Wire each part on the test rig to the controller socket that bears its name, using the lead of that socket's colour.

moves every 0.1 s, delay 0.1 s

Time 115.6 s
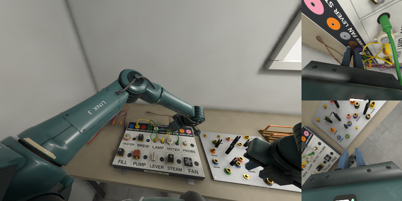C534 R580591285518597519571500430022e627528228 L526620353464583543422498438011e481537321 E520534

L500503499
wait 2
L500504499
L500505499
L501507499
L501507499
L501508499
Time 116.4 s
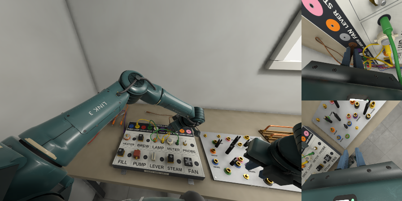C534 R580592285518597519571500430022e627528228 L526621353464583543422498438011e482538321 E520534

L501509498
L501511498
L501512498
L501513498e496513503
L501512498e495515504
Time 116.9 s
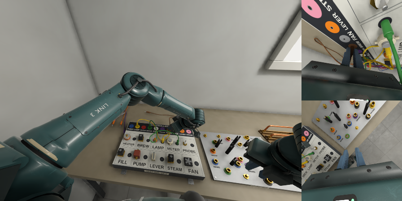C534 R580592285518597519571500430022e627528228 L527623353463582544422498438011e483539321 E520534

L501512498
hold
hold
hold
L500507499499500499500
L499502499500500500510
